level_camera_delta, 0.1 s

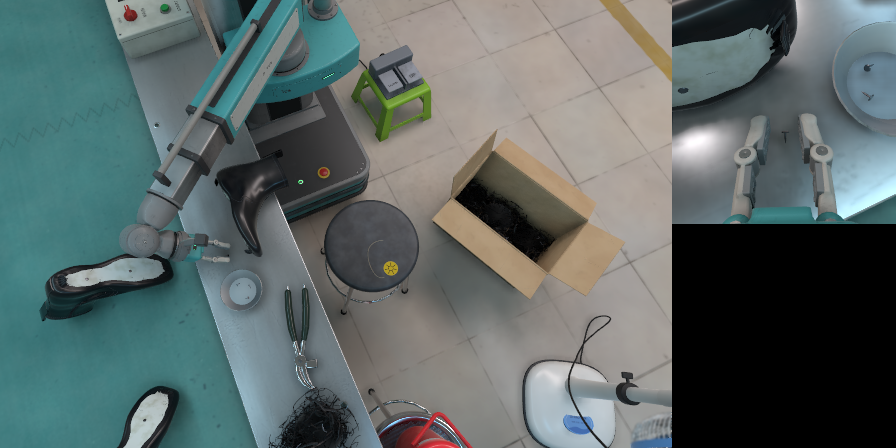R -271 967 245, 74 67 3, 4 0 -100, 21. Camera 1745, 0 95 31, 100 0 0

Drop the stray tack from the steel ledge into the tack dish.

R500502500500501502500
